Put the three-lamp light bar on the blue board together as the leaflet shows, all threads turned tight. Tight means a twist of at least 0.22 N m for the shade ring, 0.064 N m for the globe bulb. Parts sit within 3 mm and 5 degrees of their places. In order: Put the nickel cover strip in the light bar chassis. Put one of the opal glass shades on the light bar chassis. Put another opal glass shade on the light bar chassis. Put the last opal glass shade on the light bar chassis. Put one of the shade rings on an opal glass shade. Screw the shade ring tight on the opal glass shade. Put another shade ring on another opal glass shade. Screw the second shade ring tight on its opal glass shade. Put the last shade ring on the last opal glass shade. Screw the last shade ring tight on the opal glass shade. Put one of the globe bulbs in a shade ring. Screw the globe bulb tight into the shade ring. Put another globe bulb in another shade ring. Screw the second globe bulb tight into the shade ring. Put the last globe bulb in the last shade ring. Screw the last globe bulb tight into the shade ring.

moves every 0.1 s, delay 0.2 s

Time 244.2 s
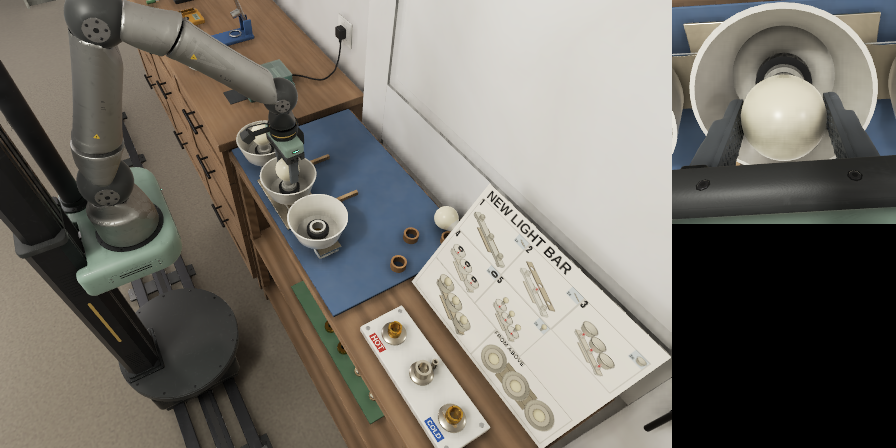C551 R471711459500600500457500590058e399599441

R500501500500553500500
R500501500500553500500
R500501500500552500500
R500501500500552500500
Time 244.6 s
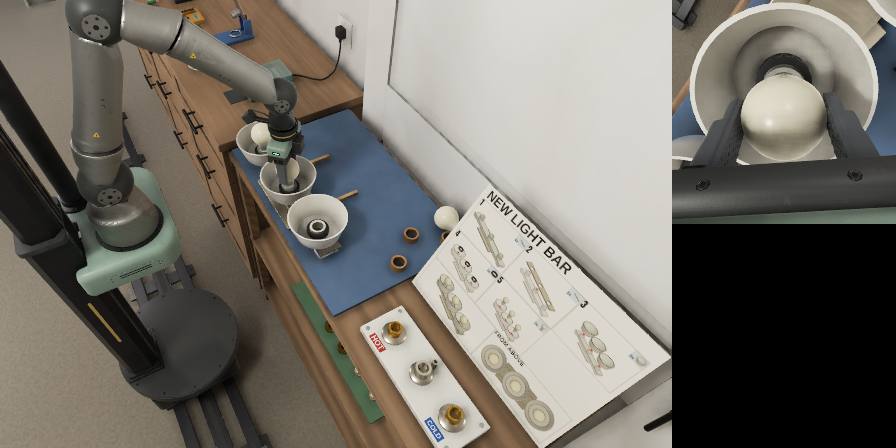C551 R471711459500600500537500593058e399599443

R500501500500552500500
R500501500500553500500
R500501500500553500500
R500501500500551500500
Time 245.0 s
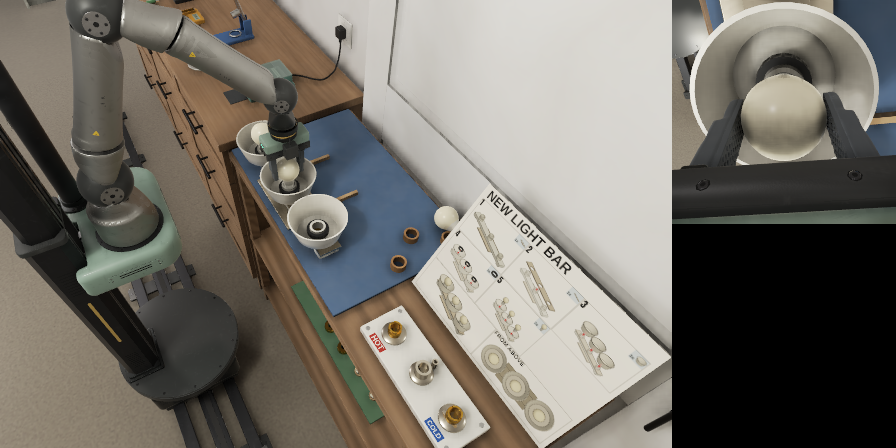C551 R471711459500600500593500538058e398599445

R500501500500537500500
R500501500500521500511
R500501500500509500500
hold
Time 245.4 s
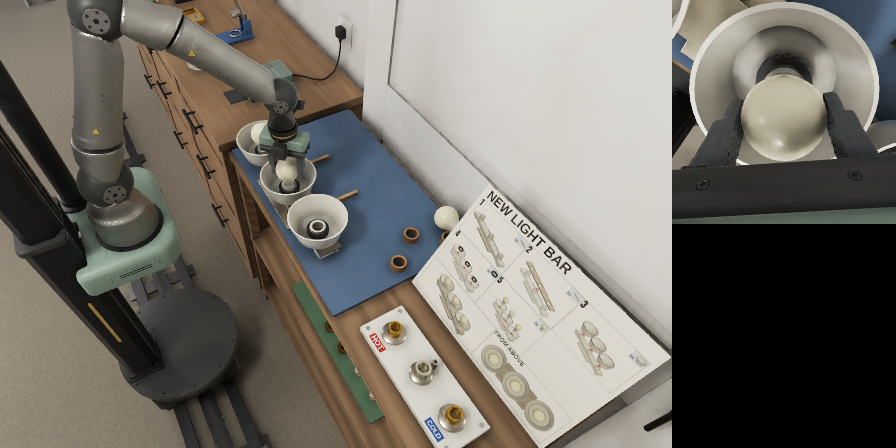C551 R471711459500600500595500468058e398599447

R500500500500500500500
R500499500500499500500
R500500500500489500500
R500500500500475500500
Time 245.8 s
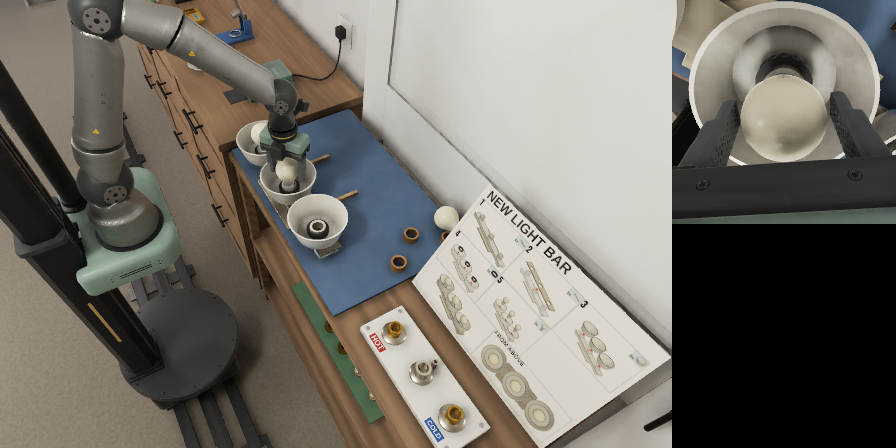C551 R471711458500600500592500460069e398600448

R500500500500462500500
R500500500500452500500
R500500500500448500500
R500500500500447500500
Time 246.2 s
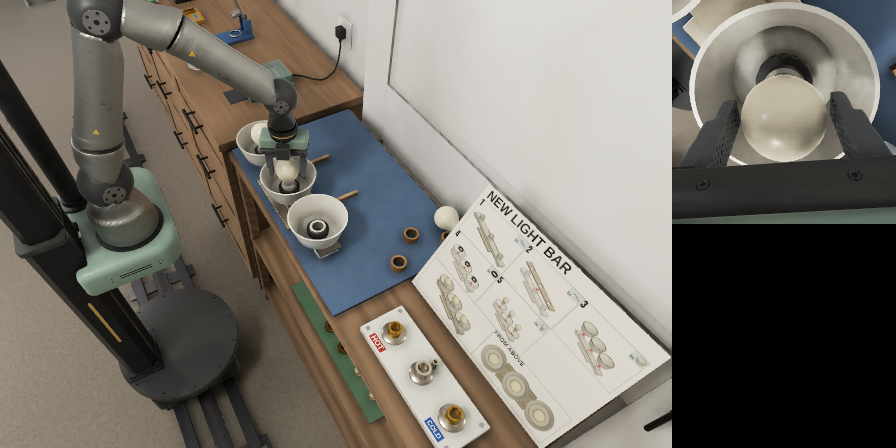C551 R471711459500600500600500504069e398599446

R500500500500446500500
R500500500500446500500
R500500500500447500500
R500500500500447500500
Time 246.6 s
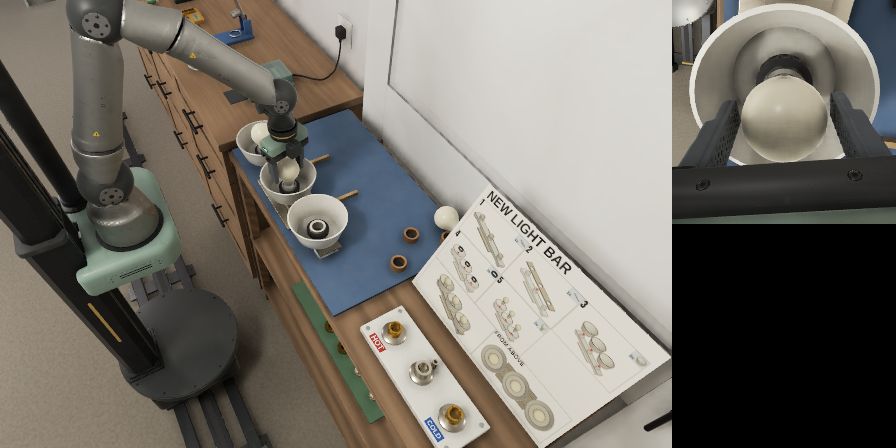C551 R471711459500600500565500576069e399599444

R500500500500447500500
R500500500500446500500
R500500500500446500500
R500500500500447500500
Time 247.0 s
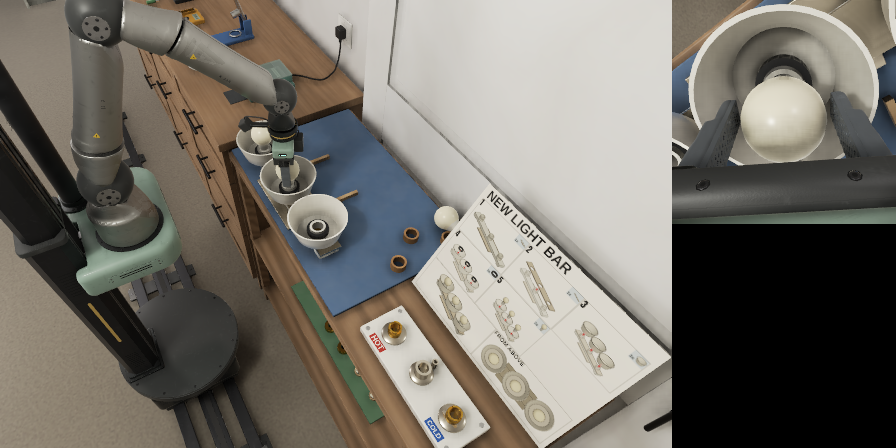C551 R470711459500600500488500599069e399599442

R500499500500447500500
R501499500500447500500
R501500500499447500500
R500501500499446500500
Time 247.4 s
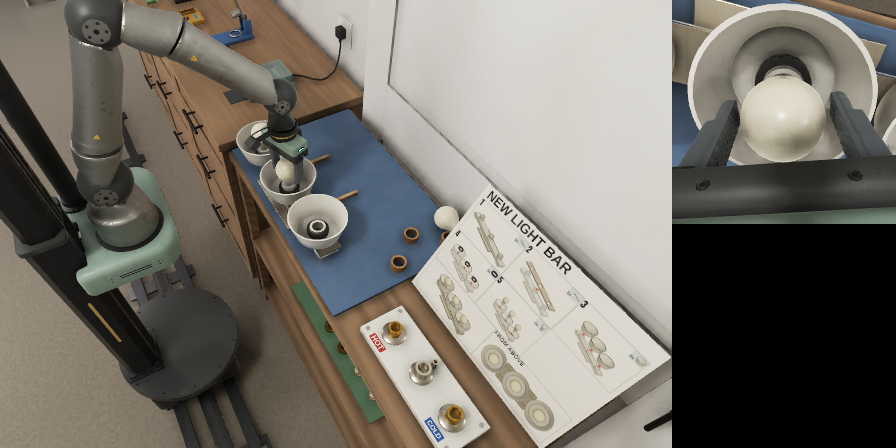C551 R471711459500600500419500559069e400599440

R499500500500446500500
R499500500500449500500
R500500500500462500500
R500500500500478500486
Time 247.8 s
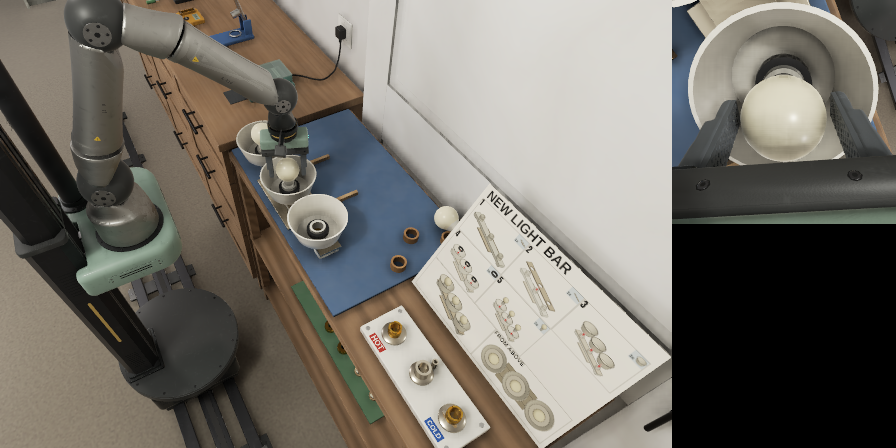C551 R471711459500600500402500480069e400599438

R500500500500491500500
hold
R500500500500500500500
hold
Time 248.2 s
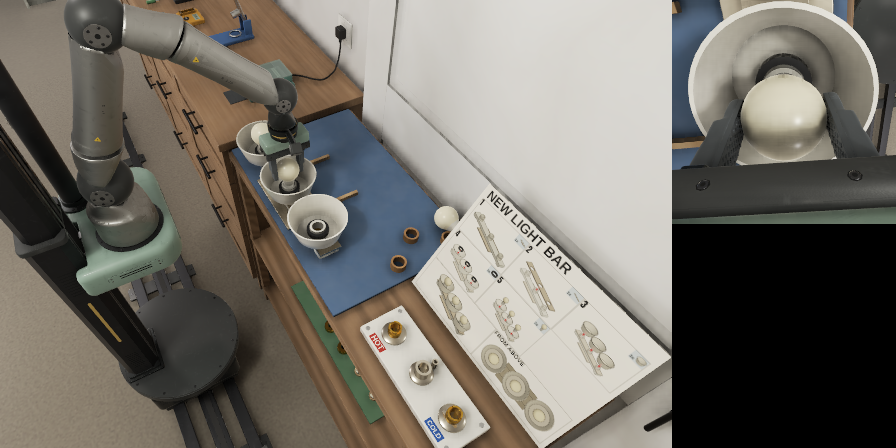C551 R471711459500600500412500452058e400599437

hold
R500500500500513500500
R500500500500527500500
R500500500500539500500
R500500500500549500500
R500500500500553500500
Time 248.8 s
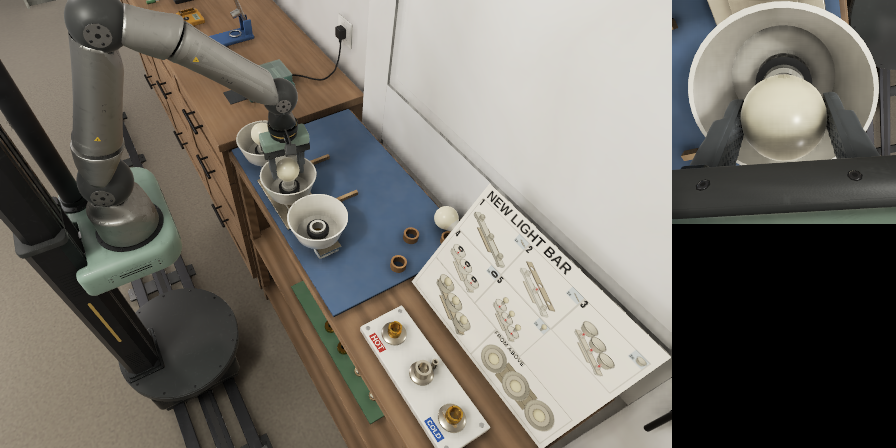C551 R471711459500600500404500471058e400599438

R500500500500554500500
R500500500500554500500
R500500500500553500500
R500500500500553500500
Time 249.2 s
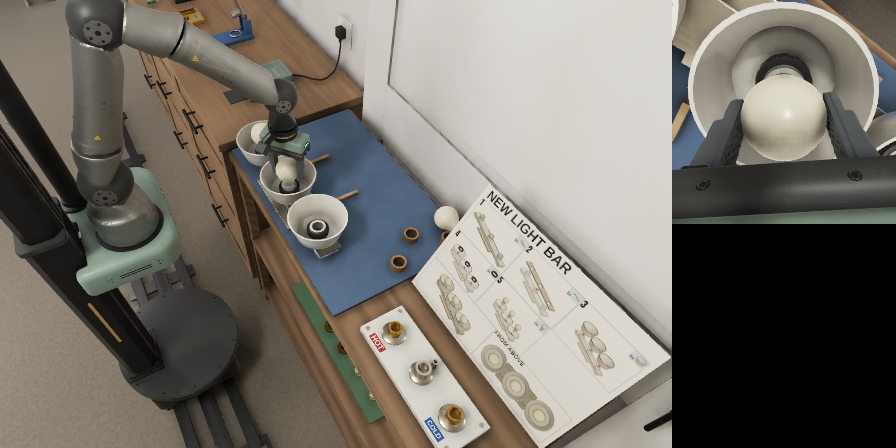C551 R471711459500600500412500547058e400599440

R499500500500553500500
R499500500500554500500
R499500500500554500500
R499500500500553500500
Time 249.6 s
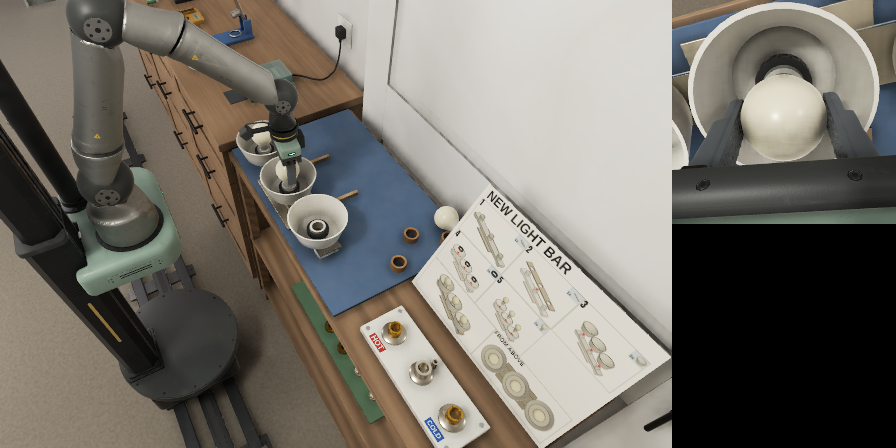C551 R471711459500600500475500597058e400599442

R499500500500553500500
R499500500500554500500
R499500500500554500500
R500500500500553500500
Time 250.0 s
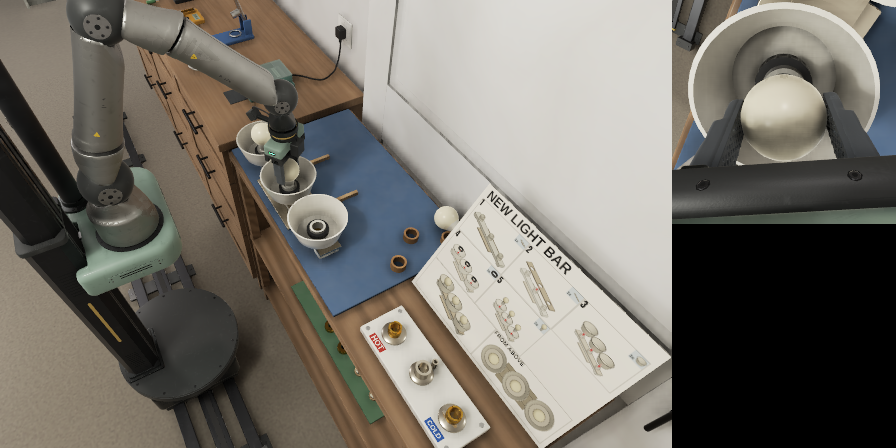C551 R471711459500600500554500584058e399599444

R500500500500553500500
R500500500500554500500
R500500500500551500500
R500500501500536500500
